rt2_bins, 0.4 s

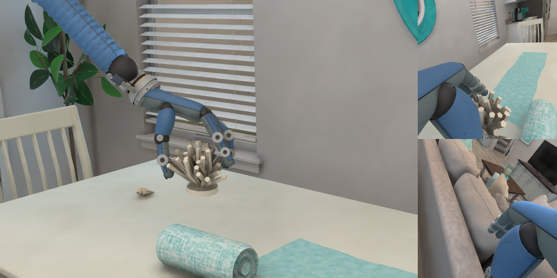R 628 104 294, 0 0 -100, 100 0 0, 154, tips 26 -17 196, 37 167 199, 7 168 200, -22 168 194. L 412 1138 226, 37 14 -92, 3 -99 -14, 122, tips 26 -8 198, 38 -161 200, 5 -151 200, -22 -152 194. Camera 2025 1189 678, -97 -1 -23, 0 100 -4

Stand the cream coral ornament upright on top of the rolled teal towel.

0 128 128 128 128 128 128 0 128 128 128 128 128 128 128 128 128 128 128 128 199 129 119 128 128 107 77 128 128 128 128 128 128 128 128 128 128 128 128
